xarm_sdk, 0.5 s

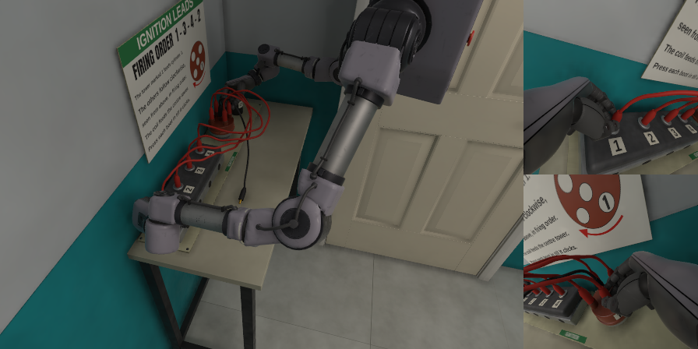R 592 -85 932, -21 83 -51, 97 25 1, 9, tips 15 34 124, 21 59 125, 5 57 125, -12 43 56, -28 40 50. L 494 405 912, 21 -78 -59, -97 -25 0, 8, tips 16 -37 124, 22 -61 126, 5 -59 126, -12 -43 55, -28 -40 51. Base. Camera -76 861 1647, 36 -64 -68, -87 -49 1
right.set_servo_cartesian([591.6, -85.2, 931.7, 179.3, -59.1, 105.1])
right.set_gripper_position(77)
right.move_thumb(14.5, 34.1, 124.1)
right.move_index(21.5, 58.8, 125.3)
right.move_middle(5.0, 56.8, 125.3)
right.move_ring(-11.8, 43.1, 55.7)
right.move_little(-27.8, 40.2, 50.4)
left.set_servo_cartesian([493.8, 405.2, 911.6, -179.6, -54.2, -75.8])
left.set_gripper_position(71)
left.move_thumb(15.5, -37.1, 123.7)
left.move_index(21.7, -61.3, 126.3)
left.move_middle(5.0, -59.0, 125.8)
left.move_ring(-11.8, -42.9, 55.3)
left.move_little(-27.7, -40.1, 50.6)
base.move(0.0, 0.0, 0.0)

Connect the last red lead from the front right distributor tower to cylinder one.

right.set_servo_cartesian([589.3, -85.4, 929.8, 179.3, -59.0, 105.1])
right.set_gripper_position(0)
right.move_thumb(14.4, 33.0, 124.1)
right.move_index(21.5, 59.9, 125.3)
right.move_middle(5.0, 57.8, 125.3)
right.move_ring(-11.6, 43.2, 55.7)
right.move_little(-27.3, 39.5, 51.1)
left.set_servo_cartesian([491.4, 405.0, 909.2, -179.9, -53.7, -75.6])
left.set_gripper_position(0)
left.move_thumb(15.4, -36.1, 123.7)
left.move_index(21.7, -62.4, 126.3)
left.move_middle(5.0, -60.1, 125.9)
left.move_ring(-11.7, -42.9, 55.2)
left.move_little(-27.5, -40.2, 50.5)
base.move(0.0, 0.1, 0.0)
